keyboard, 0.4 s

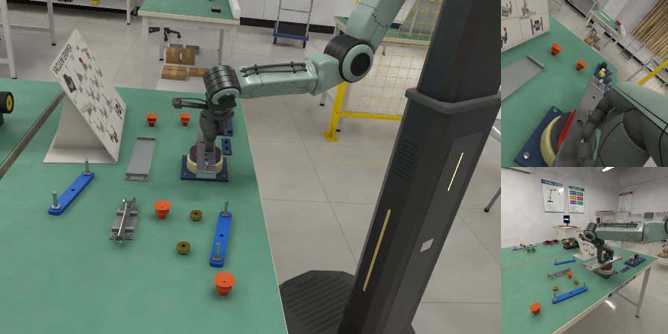R -54 546 1076, 0 100 5, -6 -5 100, 1, tips 20 41 129, 24 68 131, 8 54 76, -13 51 68. Base. Camera 1432, 6 48 87, 99 -11 0

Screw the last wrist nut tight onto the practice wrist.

> z4 thumb -1 -7 1 index -1 6 1
